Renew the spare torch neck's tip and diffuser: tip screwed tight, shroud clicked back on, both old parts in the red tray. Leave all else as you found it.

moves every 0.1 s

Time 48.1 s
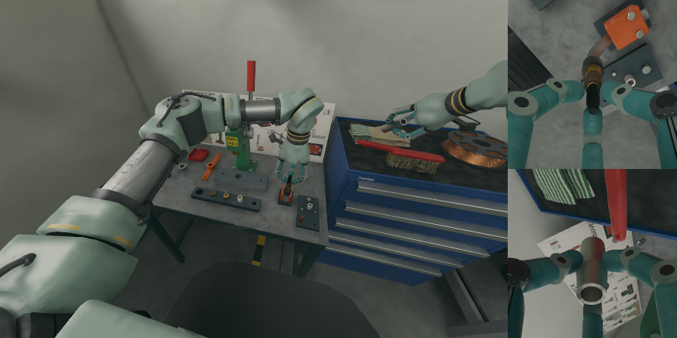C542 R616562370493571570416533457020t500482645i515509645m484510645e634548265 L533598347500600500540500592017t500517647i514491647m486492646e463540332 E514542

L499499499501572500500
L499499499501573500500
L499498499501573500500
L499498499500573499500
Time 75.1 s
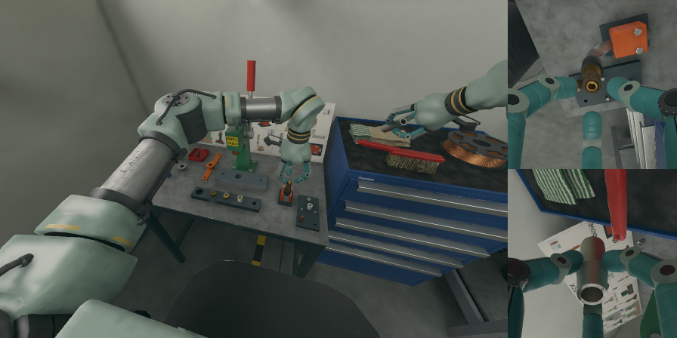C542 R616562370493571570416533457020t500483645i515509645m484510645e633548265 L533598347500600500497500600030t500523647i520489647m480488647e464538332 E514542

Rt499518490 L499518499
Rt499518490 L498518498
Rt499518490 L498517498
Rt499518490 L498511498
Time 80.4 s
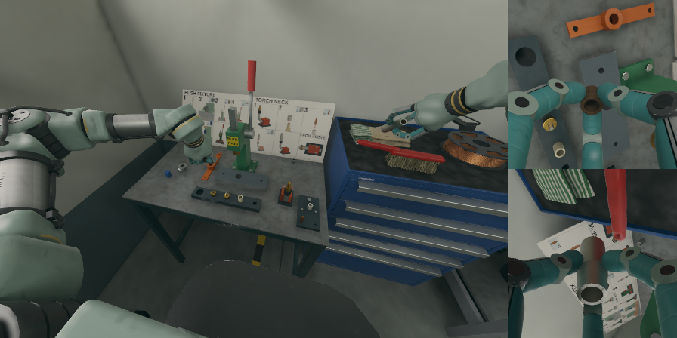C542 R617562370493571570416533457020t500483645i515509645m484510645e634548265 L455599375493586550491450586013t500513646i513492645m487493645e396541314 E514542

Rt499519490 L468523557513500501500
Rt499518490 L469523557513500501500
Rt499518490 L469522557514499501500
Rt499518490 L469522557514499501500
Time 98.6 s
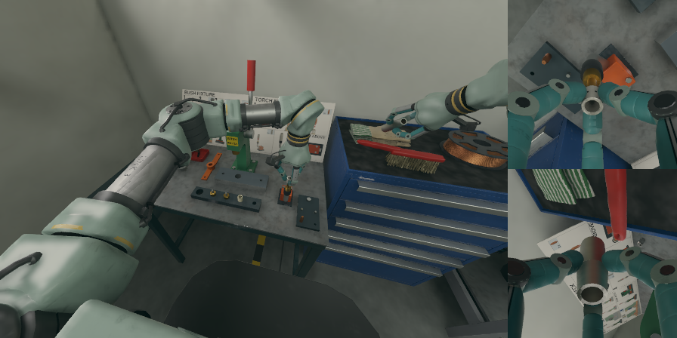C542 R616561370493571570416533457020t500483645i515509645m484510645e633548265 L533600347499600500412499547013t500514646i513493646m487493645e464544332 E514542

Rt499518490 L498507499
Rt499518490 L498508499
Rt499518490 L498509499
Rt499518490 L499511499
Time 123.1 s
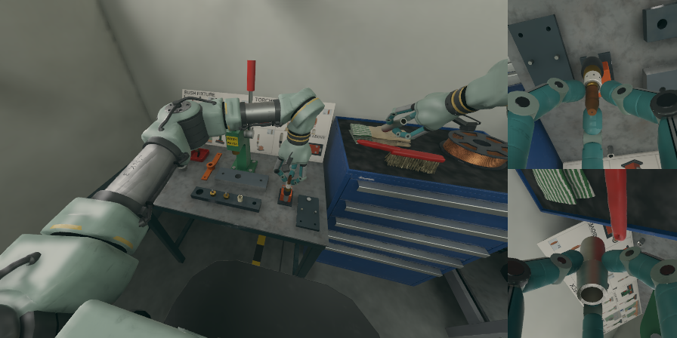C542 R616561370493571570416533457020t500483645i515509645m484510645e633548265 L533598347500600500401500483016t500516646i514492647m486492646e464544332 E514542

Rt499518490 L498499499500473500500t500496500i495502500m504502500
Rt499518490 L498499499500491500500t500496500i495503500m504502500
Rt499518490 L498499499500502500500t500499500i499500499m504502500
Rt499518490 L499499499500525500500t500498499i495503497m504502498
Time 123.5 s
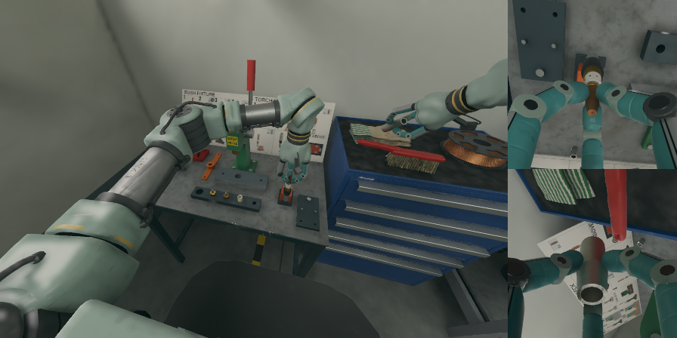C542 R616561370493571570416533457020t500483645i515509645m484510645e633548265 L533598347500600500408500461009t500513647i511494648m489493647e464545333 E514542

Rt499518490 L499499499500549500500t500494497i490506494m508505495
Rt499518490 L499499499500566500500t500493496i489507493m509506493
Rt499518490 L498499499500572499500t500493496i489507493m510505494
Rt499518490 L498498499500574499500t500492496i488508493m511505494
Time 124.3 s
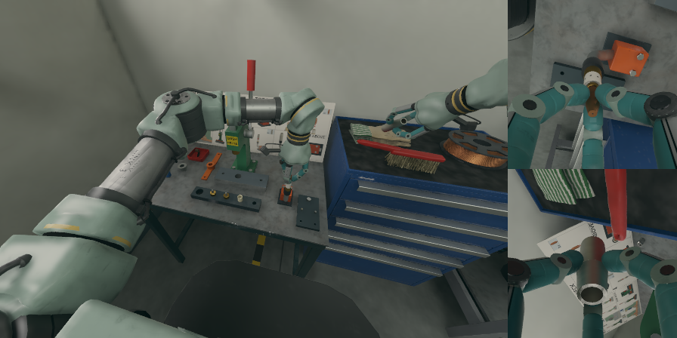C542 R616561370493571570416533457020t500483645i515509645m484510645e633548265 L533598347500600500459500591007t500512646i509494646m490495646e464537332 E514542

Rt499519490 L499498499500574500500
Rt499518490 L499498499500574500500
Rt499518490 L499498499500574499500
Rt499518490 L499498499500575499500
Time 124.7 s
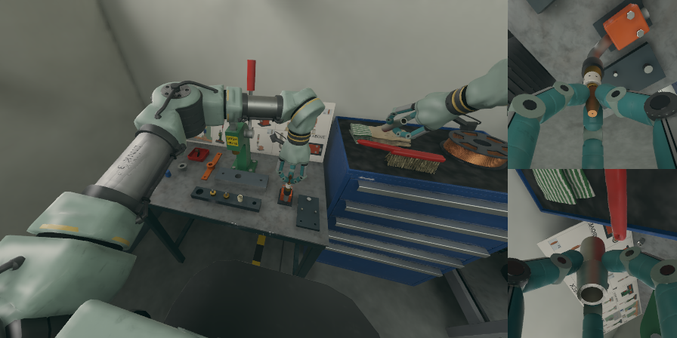C542 R616561370493571570416533457020t500483645i515509645m484510645e633548265 L533598347500600500544501590007t500512646i509494646m490495646e465533331 E514542

Rt499519490 L499498499501575499500
Rt499519490 L499498499501575499500i487510492m513505493
Rt499518490 L499498499500574499500
Rt499518490 L499498499500574499500
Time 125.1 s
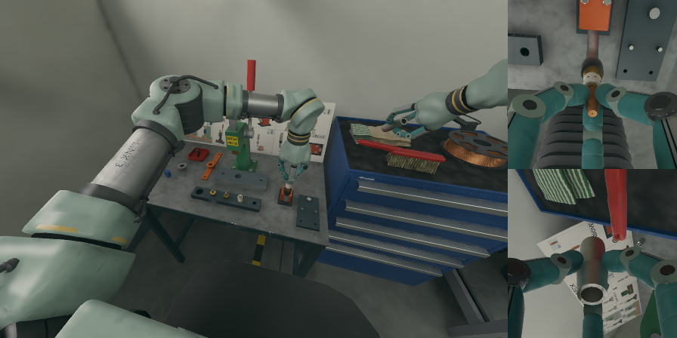C542 R616561370493571570416533457020t500483645i515509645m484510645e634548265 L533598347500600500594500533007t500512646i509494647m490495646e465530330 E514542

Rt499518490 L499498499500574499500
Rt499519490 L499498498501575499500
Rt499519490 L499498498501575500500
Rt499518490 L499498498501575500500
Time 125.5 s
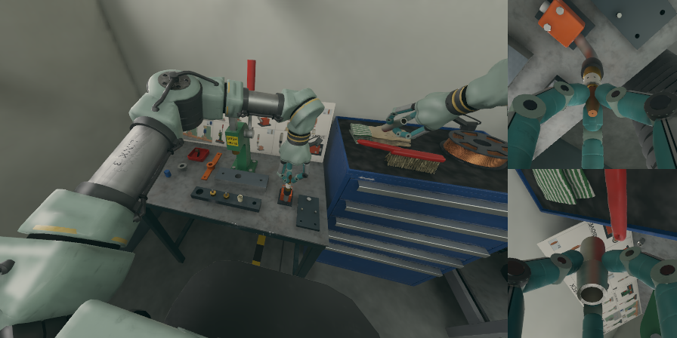C542 R616561370493571570416533457020t500483645i515509645m484510645e634548265 L533598347500600500579500439007t500512646i509494647m490495646e465528329 E514542

Rt499518490 L499498499500574500500
Rt499518490 L498498499500574500500t500491496i488511491m514505492
Rt499519490 L498498499500574500500
Rt499519490 L498498499500575499500
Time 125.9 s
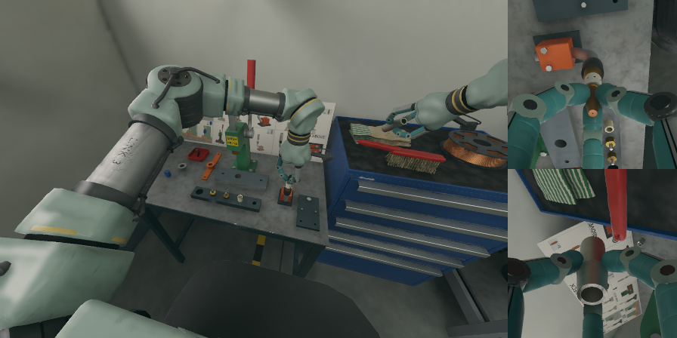C542 R616561370493571570416533457020t500483645i515509645m484510645e633548265 L533599347500600500504500400007t500512646i510495647m490495646e466526329 E514542

Rt499518490 L499498498500571500500
Rt499518490 L499498498500550500500
Rt499518490 L499498498500526500500
Rt499519490
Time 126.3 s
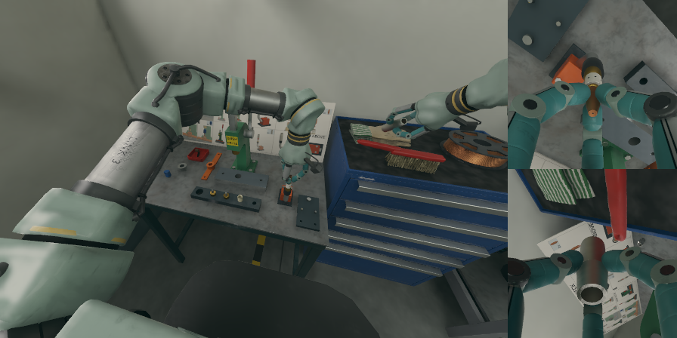C542 R616561370493571570416533457020t500483645i515509645m484510645e633548265 L533599347500600500442500418007t500512646i510495646m490494646e466525328 E514542

Rt499519490
Rt499519490
Rt499518490 Lt500494497i492507495m509503496
Rt499518490 Lt500498499i497502499m503501499
Rt499519490 Lt500501500i501500500m499500500
Rt499519490i477487485 Lt500502500i502499500m498499500
Rt499519490 Lt500503500i503499499m498499499
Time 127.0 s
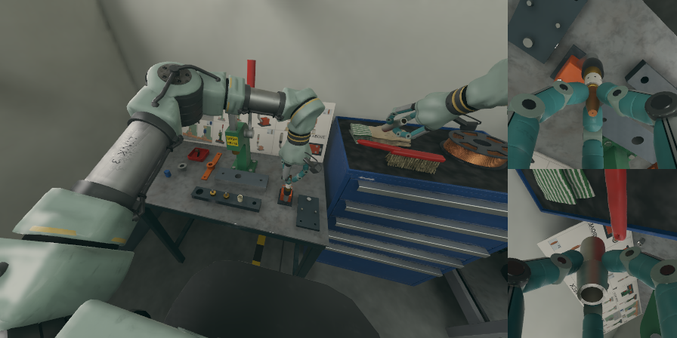C542 R616561370493571570416533457020t500483645i515509645m484510645e634548265 L533598347500600500441500419011t500513646i511494647m488493647e466525328 E514542

Rt499518490 L498499499
Rt499518490 Lm499499499
Rt499518490
Rt499519490 L498499500500496500500i502499500m499499500
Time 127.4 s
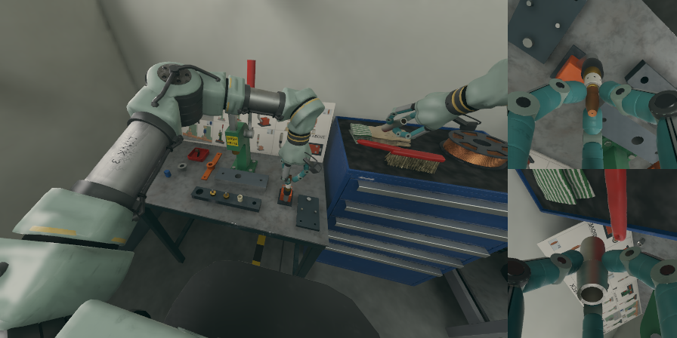C542 R616561370493571570416533457020t500483645i515509645m484510645e633548265 L533598347500600500441500419015t500516646i513493646m487492646e466525329 E514542

Rt499519490 L499499499500476500500t500501500m499499501
Rt499518490 L499499499500452500500
Rt499518490 L499499499500435500500e501510503
Rt499518490 L498498499500428500500
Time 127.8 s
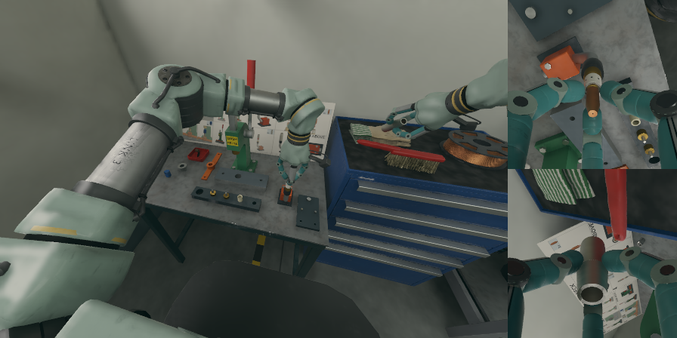C542 R616561370493571570416533457020t500483645i515509645m484510645e633548265 L533599347500600500492500400017t500516646i515492646m486491647e466526329 E514542

Rt499519490 L498498499500426500500
Rt499519490 L498499498500426500500
Rt499518490 L499499498500426500500
Rt499518490 L499499499500426500500
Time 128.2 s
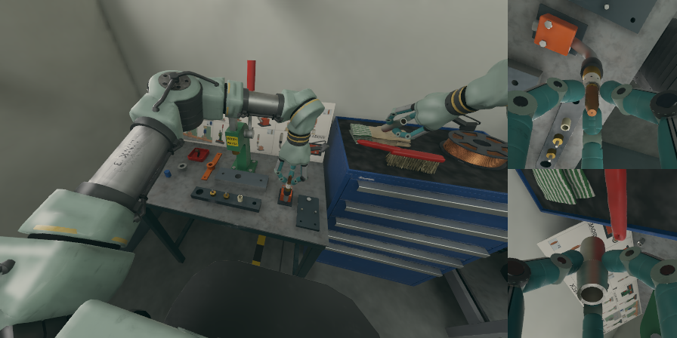C542 R616562370493571570416533457020t500483645i515509645m484510645e633548265 L533599347500600500572500430017t500516646i515492646m486491647e465528330 E514542

Rt499518490 L499498499500425500500
Rt499519490 L498498499500425500500
Rt499519490 L498499499500425500500
Rt499518490 L498499499500426500500
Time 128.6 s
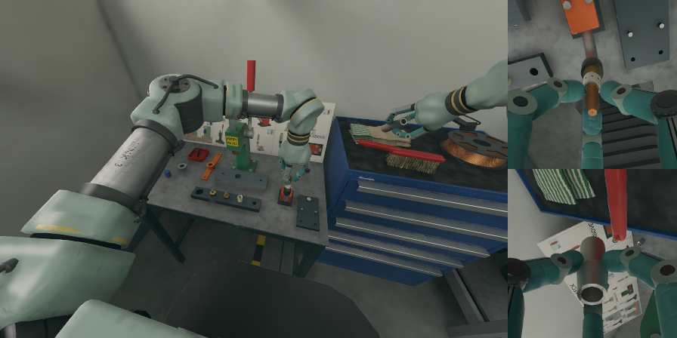C542 R616562370493571570416533457020t500483645i515509645m484510645e633548265 L533599347500600500599500512017t500516646i515492646m486491647e465530330 E514542

Rt499518490 L499499499500426500500
Rt499518490 L499498499500426500500
Rt499519490 L499499499500426500500
Rt499519490 L498499499499426500500
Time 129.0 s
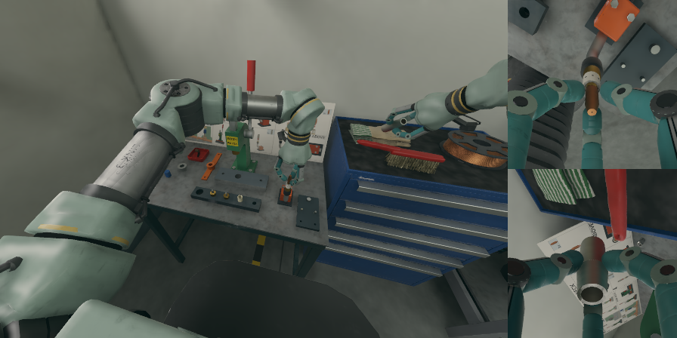C542 R616561370493571570416533457020t500483645i515509645m484510645e633548265 L533599347500600500555500584017t500516646i515492646m486491647e464532331 E514542

Rt499518490 L498499499499426500500e501515503
Rt499518490 L498499499500425500500
Rt499518490 L499499499500425501500
Rt499519490 L499499499500426501500
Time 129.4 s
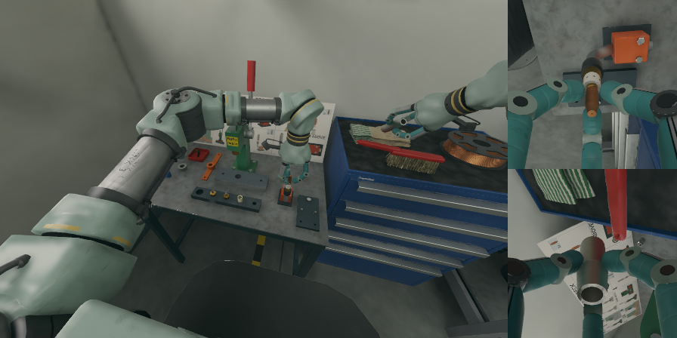C542 R616562370493571570416533457020t500483645i515509645m484510645e634548265 L533599347500600500470500595017t500516646i515492646m486491647e464537332 E514542

Rt499519490 L499499498500426500500
Rt499518490 L499499498500426500500
Rt499518490 L498498499500426500500
Rt499518490 L498499499499425500500
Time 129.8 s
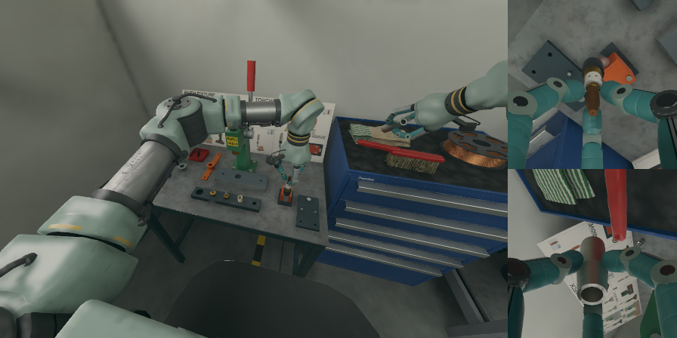C542 R616562370493571570416533457020t500483645i515509645m484510645e633548265 L533599347500600500407500537017t500516646i515492646m486491647e464541332 E514542

Rt499519490 L498499499500425500500
Rt499519490 L499499499500430500500t500497500i497501500m503502500
Rt499518490 L499499499500451500500t500496500i496502500m504503500
Rt499518490 L499498499500474500500t500496500m504503500
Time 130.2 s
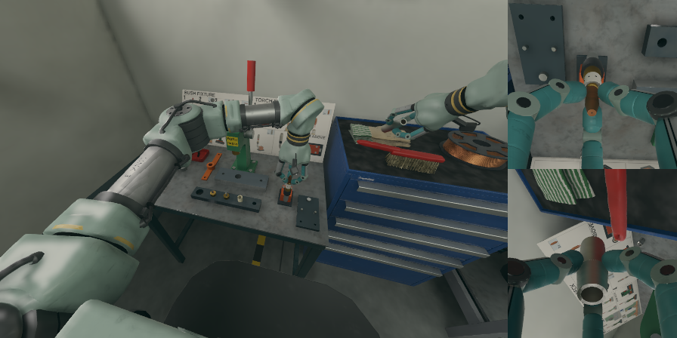C542 R616562370493571570416533457020t500483645i515509645m484510645e634548265 L533599347500600500406500465012t500514646i512493646m488493647e464545332 E514542

Rt499518490 Lt500496500i496502500m504503500
Rt499519490 Lt500498500i496502500m505503500
Rt499519490 Lt500497498i496502497m505503497
Rt499518490 Lt500493496i491505494m510506493
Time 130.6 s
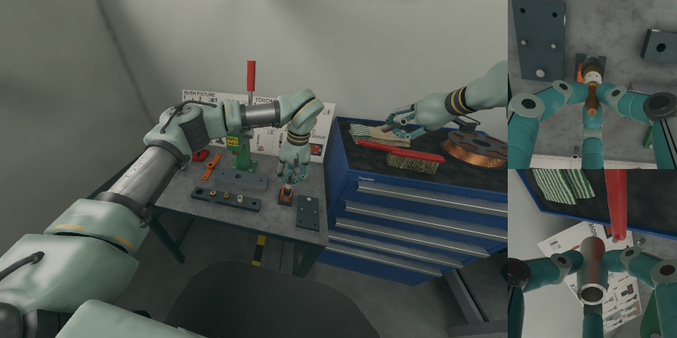C542 R616562370493571570416533457020t500483645i515509645m484510645e633548265 L533599347500600500408500462009t500512646i511494647m490494647e464545332 E514542

Rt499518490 Lt500490494i487507491m514508490
Rt499519490 L499499498500504500500
Rt499519490 L498498498500524500500i488507493m513507492
Rt499518490 L499498498500548500500
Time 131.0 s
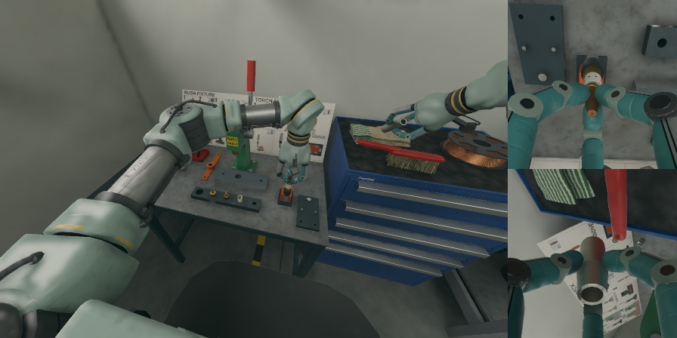C542 R616562370493571570416533457020t500483645i515509645m484510645e634548265 L533599347500600500403500476007t500511645i510494646m490495646e464545332 E514542

Rt499518490 L499498499500566500500
Rt499519490 L499498499500572499500
Rt499519490 L498498499500574499500
Rt499518490 L498498499500574499500
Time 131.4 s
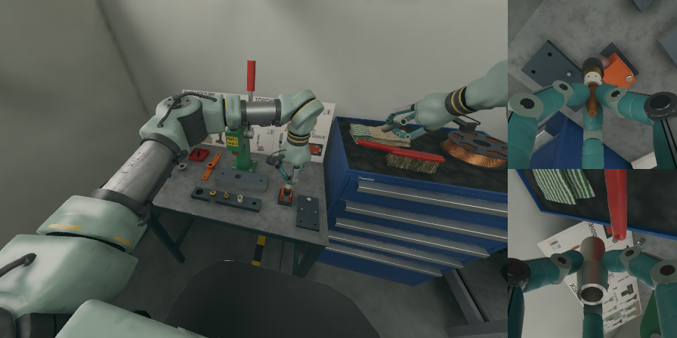C542 R616562370493571570416533457020t500483645i515509645m484510645e634548265 L533599347500600500417500556007t500511645i510494646m490495646e464540332 E514542

Rt499518490 L498498499501575500500
Rt499519490 L499498499501574500500
Rt499519490 L498498499500575499500
Rt499519490 L498498499500574499500
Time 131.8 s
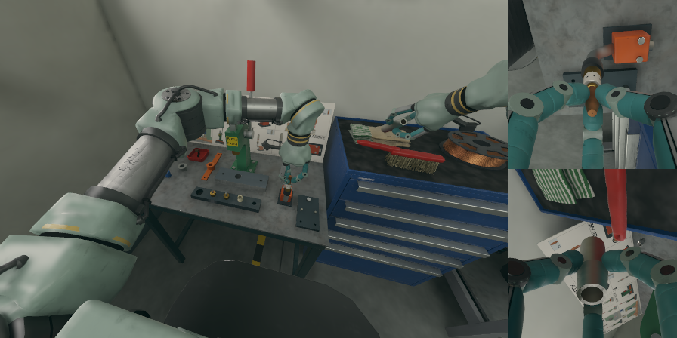C542 R616562370493571570416533457020t500483645i515509645m484510645e633548265 L533599347500600500491500600007t500511645i510494645m490495646e464536331 E514542

Rt499518490 L498498499500574499500
Rt499518490 L498498499501574500500e503495498
Rt499519490m525485484 L499498499501575500500
Rt499519490 L499498499500575500500
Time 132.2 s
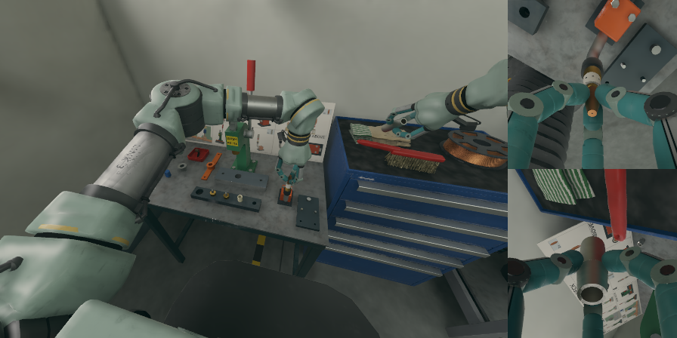C542 R616561370493571570416533457020t500483645i515509645m484510646e633548265 L533599347500600500571500570007t500511645i510494646m490495646e464533331 E514542

Rt499519490 L499498499500575499500
Rt499518490 L498498499500574499500
Rt499518490 L498498499500574499500
Rt499519490 L499498499501574499500
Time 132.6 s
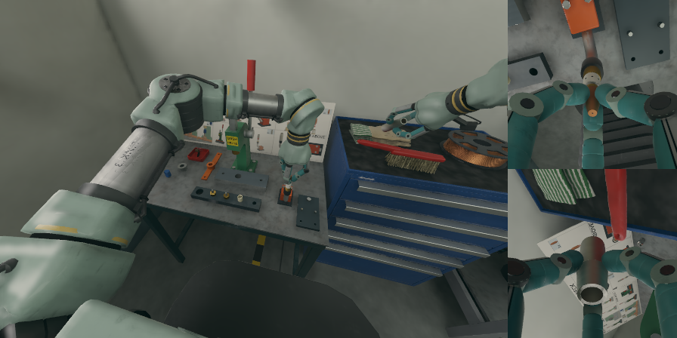C542 R616561370493571570416533457020t500483645i515509645m484510646e633548265 L533599347500600500599500489007t500511645i510495646m490495646e465530330 E514542

Rt499519490 L499498499501575499500
Rt499519490 L499498499501575499500
Rt499518490 L499498499500575500500
Rt499518490 L499498499500574500500
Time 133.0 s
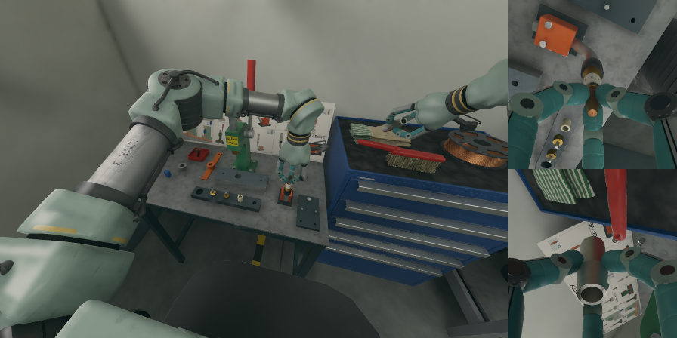C542 R616561370493571570416533457020t500483645i515509645m484510646e634548265 L533599347500600500555500416007t500511645i510494646m490495646e465528329 E514542

Rt499519490 L499498499500574500500
Rt499519490 L499498499500574499500
Rt499518490 L499498499500575499500m514506492
Rt499518490 L499498499500571499500
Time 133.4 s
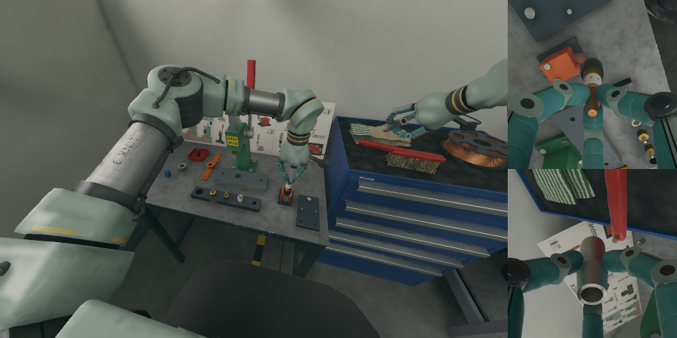C542 R616561370493571570416533457020t500483645i515509645m484510646e634548265 L533599347500600500470500405007t500511645i510495645m490495646e466526329 E514542

Rt499518490 L499498499501550500500
Rt499519490 L499498499501526500500
Rt499519490
Rt499518490
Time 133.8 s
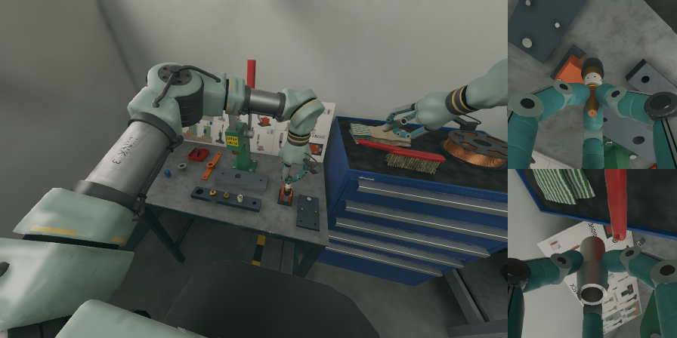C542 R616561370493571570416533457020t500483645i515509645m484510646e634548265 L533599347500600500441500419007t500512645i510495645m490495646e466525329 E514542

Rt499518490
Rt499518490 Lt500493497i491505495m511504494
Rt499519490 Lt500498499i497502498m504501498
Rt499519490 Lt500501500i501500500m499500500
Rt499518490 Lt500502500i502499500m498499500
Rt499518490 Lt500502500i502499500m498499500
Rt499518490
Rt499518490
Rt499518490 Lm499499500
Rt498518490 L498499498500496500500t500501500i501499500m498498500
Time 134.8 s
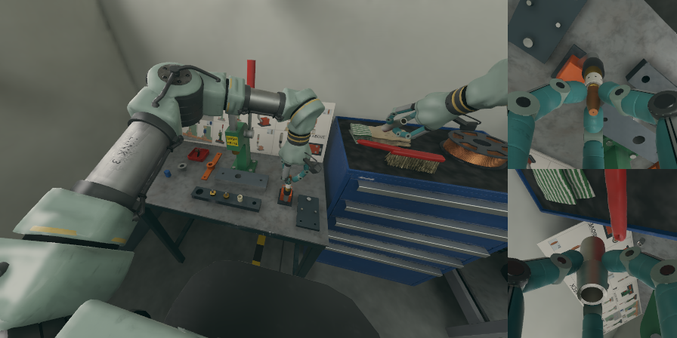C542 R616561370493571570416533457020t500483645i515509645m484510646e633548265 L533599347500600500441500419013t500515646i513493646m487494646e466525329 E514542

Rt498518490 L498499498499477500500
Rt498518490 L498499499499455500500t500502501i501499501
Rt498518490 L498499499500438500500i501499501
Rt498518490 L499499499500432500500
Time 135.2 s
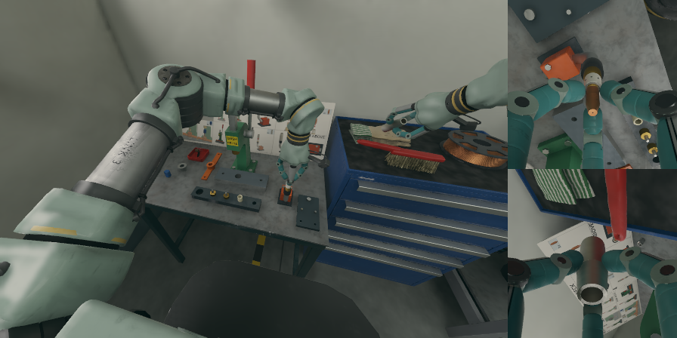C542 R616561370493571570416533457020t500483645i515509645m484510646e633548265 L533599347500600500489500401017t500517647i514492647m485492647e466526329 E514542

Rt498518490 L499499498500430500500
Rt498518490 L499499499500430500500e501510503
Rt498518490 L498499499500430500500
Rt498518490 L498499499500430500500
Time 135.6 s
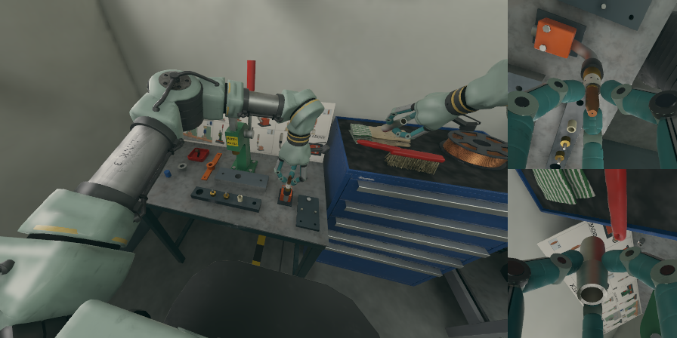C542 R616562370493571570416533457020t500483645i515509645m484510646e633548265 L533599347500600500566500425017t500517647i514492647m485492647e465528330 E514542

Rt498518490 L498499499500430500500
Rt498518490 L499498499500430500500
Rt498518490 L499498499500430500500
Rt498518490 L499499498500430500500
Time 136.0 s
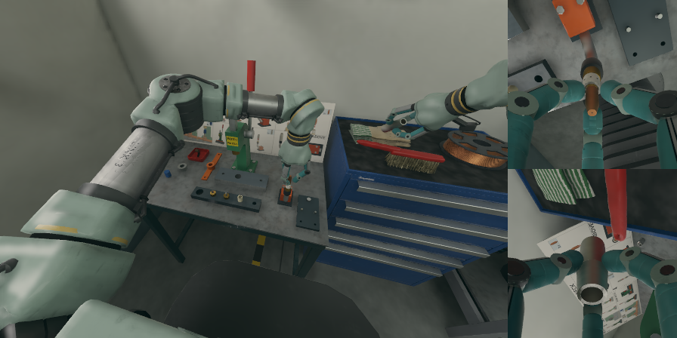C542 R616562370493571570416533457020t500483645i515509645m484510646e633548265 L533599347500600500599500487017t500517647i514492647m485492647e465530330 E514542

Rt498518490 L498499499500430500500
Rt498518490m526486483 L498499499500430500500
Rt498518490 L498498499499429500500
Rt498518490 L499499499499429500500
